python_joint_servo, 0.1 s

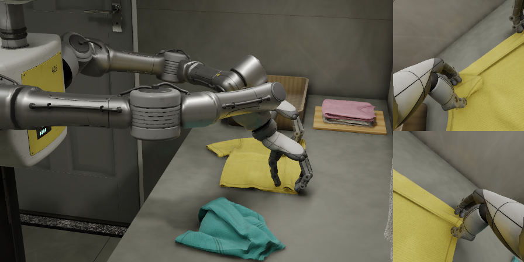R joints 91 22 -82 63 -118 65 -112, 742 73 22, 0 0 -100, 100 0 0, 34, tips 14 26 134, 25 76 135, 7 76 135, -11 76 131. L joints 47 60 -45 108 46 -73 53, 706 318 29, 0 0 -100, -100 0 0, 44, tips 14 -21 134, 25 -81 135, 7 -81 136, -11 -81 131. Torso joints 544. Base. Camera 798 -1297 726, -20 90 -38, 98 21 0
right.servo_j([1.589, 0.384, -1.437, 1.097, -2.059, 1.137, -1.957])
right.gripper.move(0.034)
right.move_thumb(0.014, 0.026, 0.134)
right.move_index(0.025, 0.076, 0.135)
right.move_middle(0.007, 0.076, 0.135)
right.move_ring(-0.011, 0.076, 0.131)
left.servo_j([0.821, 1.055, -0.782, 1.878, 0.805, -1.268, 0.926])
left.gripper.move(0.044)
left.move_thumb(0.014, -0.021, 0.134)
left.move_index(0.025, -0.081, 0.135)
left.move_middle(0.007, -0.081, 0.136)
left.move_ring(-0.011, -0.081, 0.131)
torso.move(0.544)
base.move(0.000, 0.000, 0.000)

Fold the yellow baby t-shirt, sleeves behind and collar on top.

right.servo_j([1.590, 0.386, -1.438, 1.105, -2.060, 1.139, -1.950])
right.move_thumb(0.015, 0.025, 0.134)
left.servo_j([0.816, 1.059, -0.781, 1.888, 0.803, -1.271, 0.931])
left.move_middle(0.006, -0.081, 0.135)
